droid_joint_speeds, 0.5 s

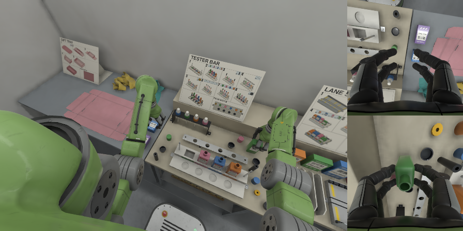R joints 6 33 24 32 146 107 -44, 634 -254 96, 0 0 -100, -100 -6 0, 35, tips 18 -26 146, 18 25 146, -18 25 146, -18 -26 146. L joints 15 -26 83 58 62 -150 -37, 451 295 225, 1 0 -100, -9 100 0, 35, tips 18 26 146, 18 -26 146, -18 -26 146, -18 26 146. Torso joints 811. Base. Camera 103 30 850, 55 24 -80, 40 -92 0

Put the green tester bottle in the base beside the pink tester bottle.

[0.00, 0.01, -0.01, -0.01, 0.00, -0.01, 0.00, 0.86, 0.000, 0.025, -0.018, 0.000, -0.031, -0.028, 0.000, -0.032, -0.028, 0.000, 0.034, -0.026, -0.12, -0.36, -0.61, 0.66, -0.47, 0.63, -0.51, 0.75, 0.000, 0.001, -0.001, 0.000, -0.001, -0.001, 0.000, 0.001, 0.000, 0.000, -0.001, -0.001, 0.000, 0.000, 0.000, 0.000]
